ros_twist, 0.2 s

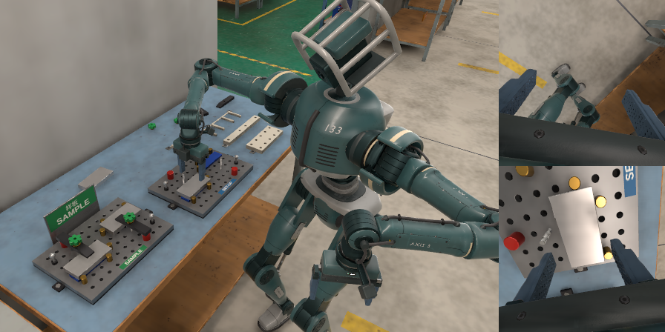R 341 -314 105, 1 0 -100, -35 94 0, 71. L 373 349 195, 0 0 -100, 72 -70 0, 110. Base. Camera 893 617 941, -53 -61 -60, -78 63 5

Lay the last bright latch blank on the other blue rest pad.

right_twist: {linear: {x: 0.000, y: 0.000, z: 0.000}, angular: {x: 0.00, y: 0.00, z: 0.00}}
right_gripper: {position: 0.071}
left_twist: {linear: {x: 0.000, y: 0.000, z: 0.000}, angular: {x: 0.00, y: 0.00, z: 0.00}}
left_gripper: {position: 0.110}
cmd_vel: {linear: {x: 0.011, y: 0.002}, angular: {z: 0.02}}
